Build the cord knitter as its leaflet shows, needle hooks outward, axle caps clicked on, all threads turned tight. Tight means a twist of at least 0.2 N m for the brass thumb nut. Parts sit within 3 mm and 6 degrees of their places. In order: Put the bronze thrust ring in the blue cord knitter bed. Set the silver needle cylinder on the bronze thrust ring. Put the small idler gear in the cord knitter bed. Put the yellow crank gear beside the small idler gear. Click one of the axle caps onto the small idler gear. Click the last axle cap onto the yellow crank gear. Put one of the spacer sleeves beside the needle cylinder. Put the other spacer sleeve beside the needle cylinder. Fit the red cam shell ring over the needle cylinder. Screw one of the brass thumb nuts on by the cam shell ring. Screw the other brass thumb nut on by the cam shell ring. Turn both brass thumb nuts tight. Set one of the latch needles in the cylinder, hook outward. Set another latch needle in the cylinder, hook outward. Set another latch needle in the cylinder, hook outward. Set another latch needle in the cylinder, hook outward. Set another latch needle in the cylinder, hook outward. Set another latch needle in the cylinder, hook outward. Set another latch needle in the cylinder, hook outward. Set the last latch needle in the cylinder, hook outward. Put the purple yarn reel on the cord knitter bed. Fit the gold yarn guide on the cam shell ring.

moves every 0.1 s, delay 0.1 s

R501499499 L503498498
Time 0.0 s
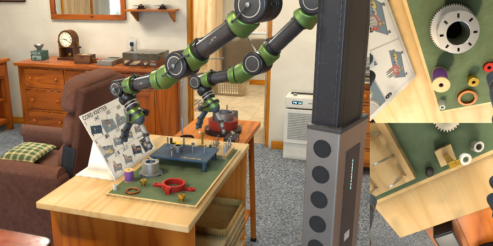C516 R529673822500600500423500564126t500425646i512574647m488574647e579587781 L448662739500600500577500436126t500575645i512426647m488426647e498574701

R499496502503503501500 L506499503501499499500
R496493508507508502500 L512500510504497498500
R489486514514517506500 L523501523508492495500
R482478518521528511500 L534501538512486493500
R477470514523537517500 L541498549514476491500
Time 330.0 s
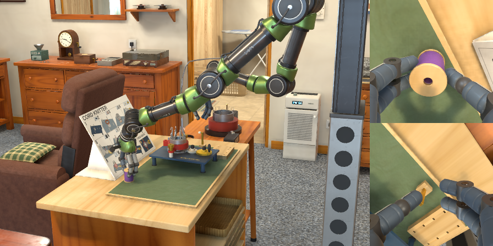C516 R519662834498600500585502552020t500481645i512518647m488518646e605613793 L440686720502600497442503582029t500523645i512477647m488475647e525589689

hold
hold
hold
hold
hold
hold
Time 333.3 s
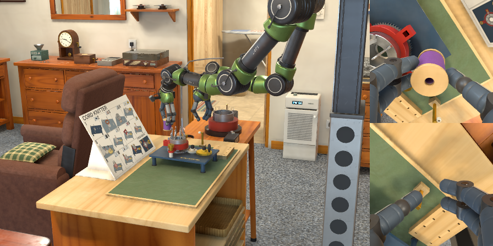C516 R519663835500600500587500550020t500481645i512518647m488518646e605613793 L479657794502600496455504589029t500524645i512478646m488476646e546593718

L502512500
hold
hold
hold
hold
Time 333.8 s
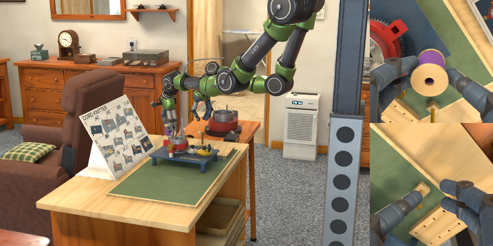C516 R519662835500600500587500550020t500481645i512518647m488518646e605613793 L480662795502600497455503589029t500524645i512478646m488476646e546593719

hold
hold
L500500498
hold
hold
L500499498
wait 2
L501501498
L501503498t500492498i500505499
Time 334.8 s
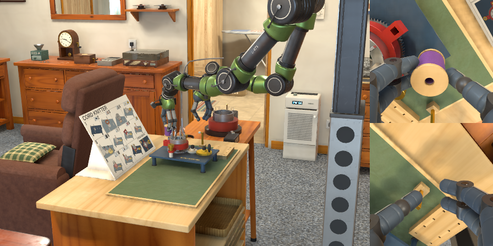C516 R519663835500600500587500550020t500481645i512518647m488518646e605613793 L479662795502600497455503589029t500524645i512478646m488476646e546593719

L501505498
L500507498
L500510498
L500513498
L501516498
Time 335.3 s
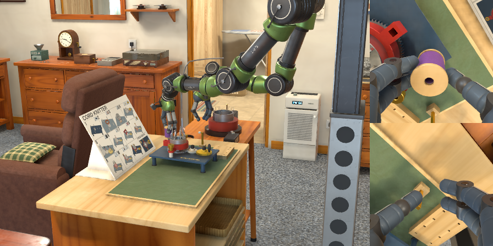C516 R519663835500600500587500550020t500481645i512518647m488518646e605613793 L479665795502600497455503589029t500523645i512477646m488476646e545592719

L501517498
L501517498
L500517499500500500500
L500513499
L501509498t500494498i500504499m500505498
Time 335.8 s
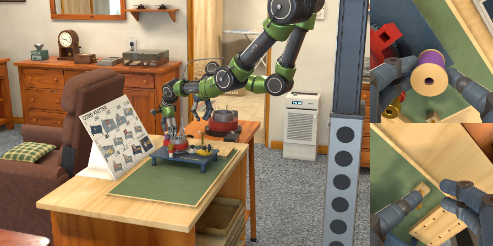C516 R519663835500600500587500550020t500481645i512518647m488518646e605613793 L479672795502600497455503589029t500523645i512477646m488476646e543590721

L501504498t500498500i500501500m500502500
Lt500501500i500499500m500499500
Lt500502500i500498500m500498500
Lt500503500i500497500m500497500
Lt500504500i500496500m500496500
L501499499t500506500i500494500m500496500
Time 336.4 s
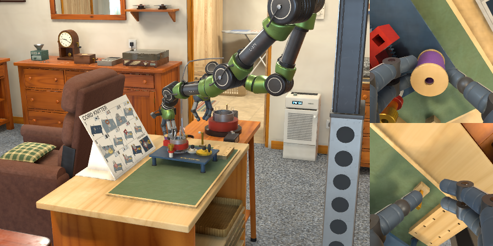C516 R519662835500600500587500550020t500481645i512518647m488518646e605613793 L479674795502600497455504589034t500526645i512475647m488474647e543589721

Lm500497500
Lm500498500
hold
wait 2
R500496499 L501496498e498494502
R500490499e498490501 L501490498e498488502
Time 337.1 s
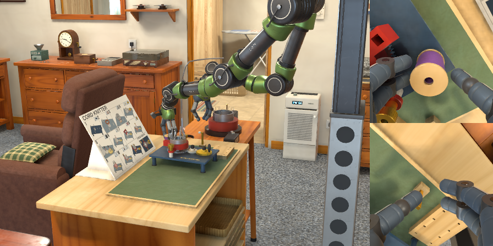C516 R519663835500600500587500550020t500481645i512518647m488518646e605613793 L479674795502600497455504589045t500532646i512469647m488470647e543589721

R501481499e498481501 L501481498e498479502
R501475498e498475501 L501475498e498473502
R501474498e498474501 L501474498e498472502
R501481498e498480501 L501480498e498478502
hold
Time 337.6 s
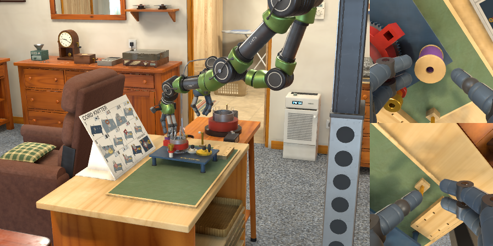C516 R519655835500600500587500550020t500481645i512518647m488518646e605605793 L479666795502600497455503589045t500532646i512469647m488470647e543581721

L501495499
hold
hold
hold
hold
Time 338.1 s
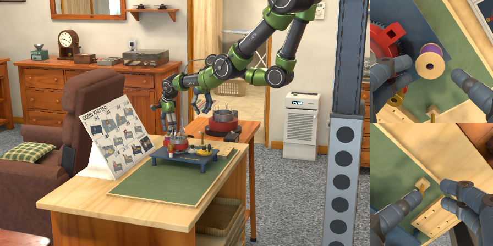C516 R519654835500600500587500550020t500481645i512518647m488518646e605604793 L479665795502600497455504589045t500532646i512469647m488470647e543580721

R502506490501498497500 L502488498
R502514480501495494500 L501475497
R502526465502491490500 L500457493
R502533456502489488500 L499445484
R502536459502490488500 L498449463500501500500
R502533468502493491500 L496462442500502500500
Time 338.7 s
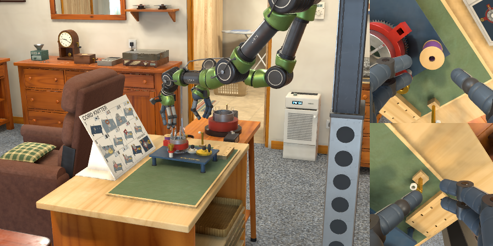C516 R519660827508600501583493556020t500481645i512518647m488518646e604604791 L479655794502600497455503589045t500532646i512469647m488470647e546584718

R502523481501496495500 L495482424500503500500
L494497415501503500500
L494507412501503500500
L493512411500503500500
L493513412500503500500
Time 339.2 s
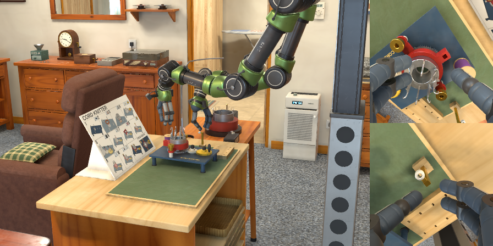C516 R520669819516599503578485561020t500481645i512518647m488518646e602604789 L476648764501600499458502591045t500532646i512469647m488470647e554598697

L493514412500503500500
L493514412500503500500
L493514412500503501500
L493514412500503501500
L494513412500503501500
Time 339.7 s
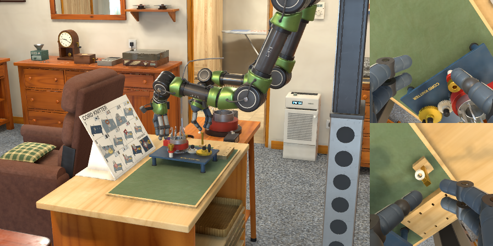C516 R520669819516599503578485561020t500481645i512518647m488518646e602604789 L472653731500600499462501593045t500532646i512469647m488470647e560603683

L494512416500503500500
L495513423500503500500
L496516442
L498518462
L499514480
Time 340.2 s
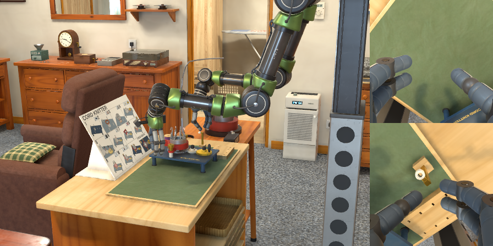C516 R520669819516599503578485561020t500481645i512518647m488518646e602604789 L470659702500600500466500594045t500532646i512469647m488470647e562604676

L500508492
hold
hold
R501499500
hold
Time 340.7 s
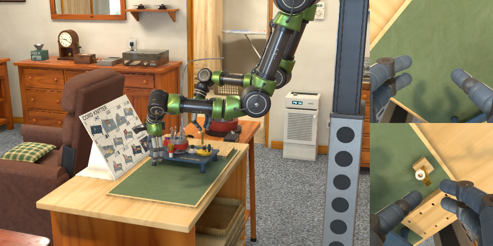C516 R520669819516599503578485561020t500481645i512518647m488518646e602604789 L469662698500600499466501594045t500532646i512469647m488470647e562604675

hold
hold
hold
L502500501
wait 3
L501499500
hold
hold
R501505499500501500500
R501511499500502500500
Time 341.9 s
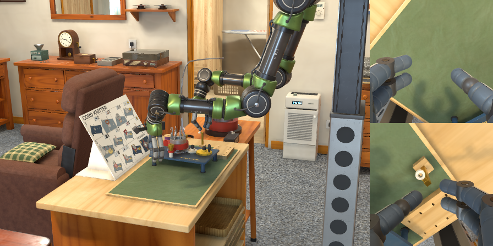C516 R520669819516599503578485561020t500481645i512518647m488518646e602604789 L469662699500600499466501594045t500532646i512469647m488470647e562604675

R500516499
R500518499
R500517500
R501514500
R501510500
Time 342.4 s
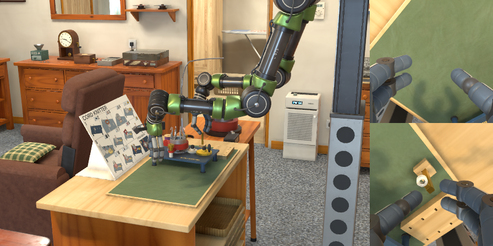C516 R520675819516599503579485560020t500481645i512518647m488518646e601603790 L469662699500600499466501594045t500532646i512469647m488470647e562604675

R502507500
R501504500
hold
hold
Rt500503500i500495500m500496500
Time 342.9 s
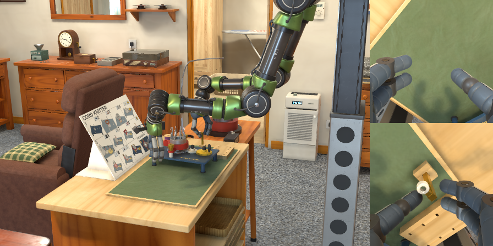C516 R520678819516599503579485560020t500481645i512518647m488518646e601603790 L469662699500600499466501594045t500532646i512469647m488470647e562604675

Rt500504500
Ri500495500m500496501
Rt500504500i500494499m500496500
Rt500504501i500494500m500495500
Rt500504501i500495500m500494500
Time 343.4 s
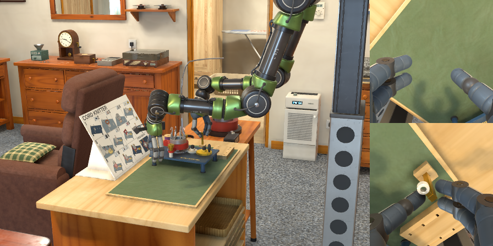C516 R520678819516599503579485560011t500485645i512512647m488514647e601603790 L469662699500600499466501594045t500532646i512469647m488470647e562604675

Rt500505500i500495500m500495500
Rt500506500i500495500m500494500
Rt500503499i500498499m500499499
Rt500505497i500495497m500498498
Rt500507496i500492496m500496498
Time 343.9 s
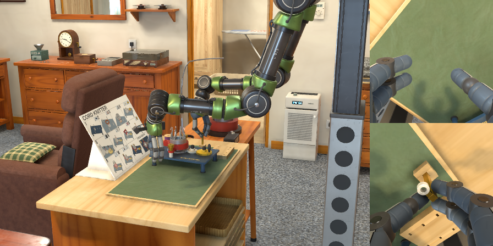C516 R520678819516599503579485560001t500490646i512509647m488506646e601603790 L469662699500600499466501594045t500532646i512469647m488470647e562604675

Rt500507496m500496498
Rt500507497i500491496
Rm500498499
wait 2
R501495499
R501491499
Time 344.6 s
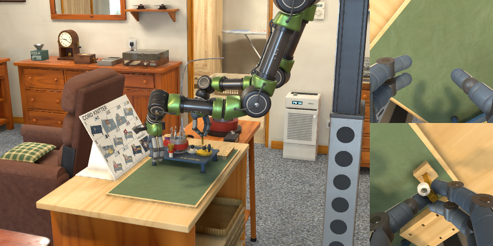C516 R520678819516599503579485560000t500491645i512508647m488503644e601603790 L469662699500600499466501594045t500532646i512469647m488470647e562604675

R501484499
R501478500
R500471499500499500500
R499465498500496500500
R493457492500483500500
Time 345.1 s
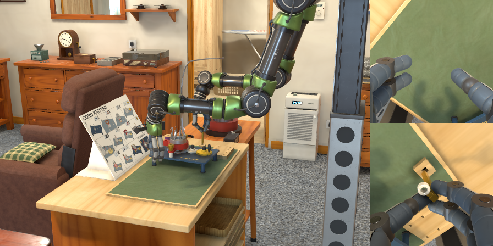C516 R520671819516599503579485560000t500491645i512508647m488503644e602604789 L469662699500600499466501594045t500532646i512469647m488470647e562604675

R485452485500469500500
R477458477501452501500
R471469471502440502500
R469480468505433507500
R469486467508431512500
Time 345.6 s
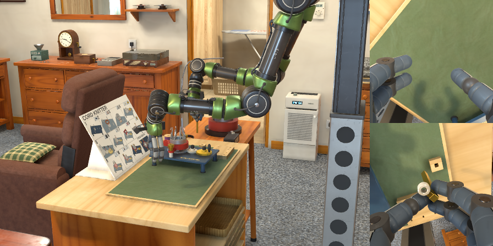C516 R511655811508599514532484594000t500491645i512508647m488503644e593601790 L469662699500600499466501594045t500532646i512469647m488470647e562604675

R470489467511431516500
R470490467513431518500
R471491467516432518500
R470491468518432517500
R469491468520432514500
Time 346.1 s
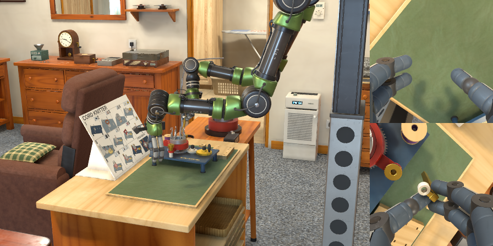C516 R499652800473594522458468585000t500491645i512508647m488503644e591600785 L469662699500600499466501594045t500532646i512469647m488470647e562604675

R467491468522431510500
R466490468522431505500t500505498i500490496
R467490468522432500500
R469490470520436493500
R471491473517442486500
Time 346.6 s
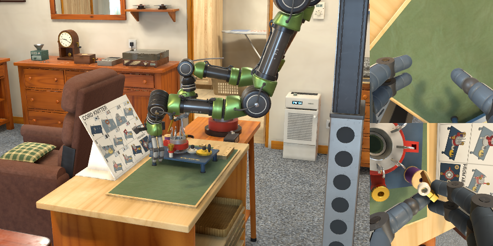C516 R485649788448585510416447510000t500491645i512508647m488502644e587599780 L469662699500600499466501594045t500532646i512469647m488470647e562604675

R476492478512452481500
R480494483507462477500
R487499489503475475500
R493503494501486475500
R498503498500494482500
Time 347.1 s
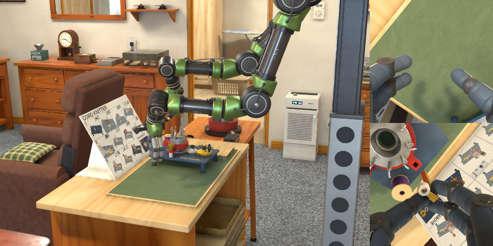C516 R476648780474597496415475454000t500491645i512508647m488502644e562582776 L469662699500600499466501594045t500532646i512469647m488470647e562604675

hold
R503500500500499496500
hold
hold
hold
